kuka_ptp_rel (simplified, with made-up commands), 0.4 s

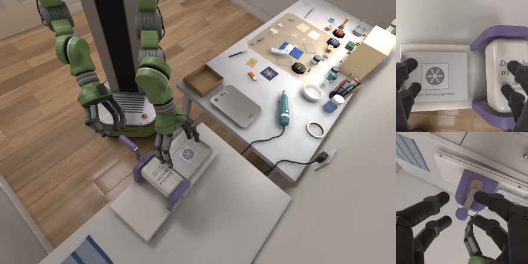R joints -29 14 53 64 154 91 29, 665 131 172, 70 42 -58, -70 57 -44, 30, tips 18 -23 147, 18 23 147, -18 23 147, -18 -23 147. L joints 7 52 13 69 115 133 -105, 726 348 162, 41 32 -86, 74 -66 11, 115, tips 18 66 146, 18 -65 147, -18 -66 147, -18 64 147. Torso joints 534. Camera 1012 312 771, -50 14 -86, 4 99 14

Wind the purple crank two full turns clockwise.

R: PTP_REL {A1 -0.49, A2 1.21, A3 -0.53, A4 -1.00, A5 -0.71, A6 -0.41, A7 0.87}
L: PTP_REL {A1 0.52, A2 11.64, A3 -7.82, A4 -11.44, A5 17.91, A6 -5.90, A7 11.68}
L: GRIP(115.0)
